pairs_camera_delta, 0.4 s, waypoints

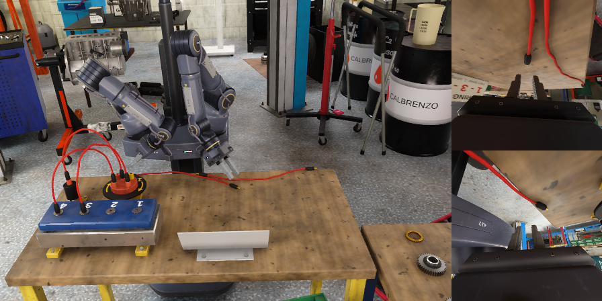R -351 28 1588, -58 48 66, -49 44 -75, 20. L 28 90 1481, 58 81 -4, 62 -41 67, 24. Base. Camera 865, -5 -87 -49

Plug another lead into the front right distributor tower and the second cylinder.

R: position x=+1 y=+4 z=+2 rotation rx=+0.4 ry=-0.5 rz=-0.1 | L: position x=+1 y=+39 z=+22 rotation rx=+0.1 ry=+0.5 rz=-0.4 | base forward=+0 left=+0 turn_left=+0.0
